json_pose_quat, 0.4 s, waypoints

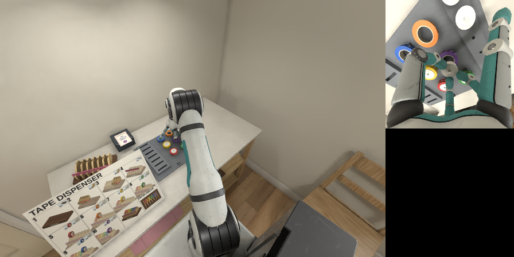R 634 -292 850, 0 0 -100, -100 2 0, 29, tips 0 -22 132, 105 -34 136, 13 18 132, -13 18 132, -100 -32 139. Base. Camera 4 129 1599, 54 -50 -68, -67 -74 0
{"arm": {"position": [0.634, -0.292, 0.850], "rotation": [0.000, -0.698, 0.716, -0.001], "gripper": 0.029, "thumb": [0.000, -0.022, 0.132], "index": [0.105, -0.034, 0.136], "middle": [0.013, 0.018, 0.132], "ring": [-0.013, 0.018, 0.132], "little": [-0.100, -0.032, 0.139]}, "base": [0.000, 0.000, 0.000]}

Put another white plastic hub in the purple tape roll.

{"arm": {"position": [0.633, -0.288, 0.840], "rotation": [0.000, -0.685, 0.728, 0.000], "gripper": 0.014, "thumb": [0.000, -0.020, 0.131], "index": [0.106, -0.035, 0.136], "middle": [0.012, 0.016, 0.131], "ring": [-0.012, 0.015, 0.131]}}
